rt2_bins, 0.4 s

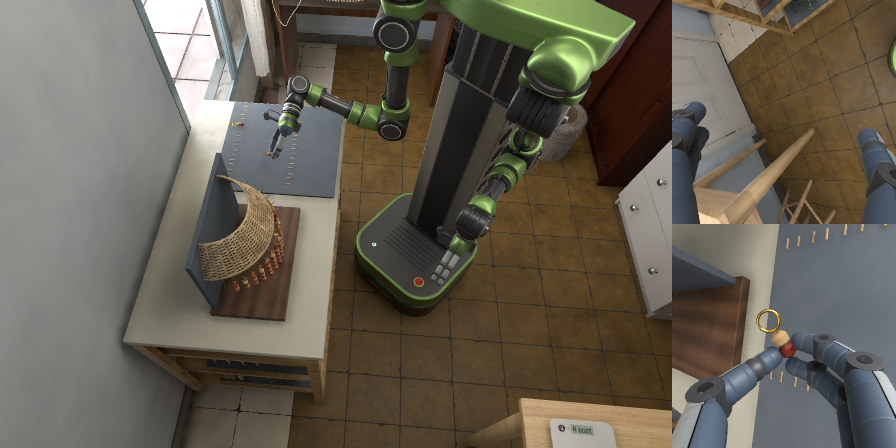R 410 -429 108, 63 3 -77, -53 -71 -46, 4, tips 0 -10 144, 12 15 147, -12 8 145. L 300 252 22, 52 7 -85, -84 -11 -53, 126, tips 0 75 145, 12 -74 147, -12 -74 146. Base. Camera 974 427 1340, -36 -35 -86, -70 71 0

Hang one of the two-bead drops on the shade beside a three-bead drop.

0 162 145 143 113 80 161 255 128 128 128 128 128 128 128 128 128 128 128 128 128 128 128 0 128 128 128 128 128 128 128 128 128 128 128 128
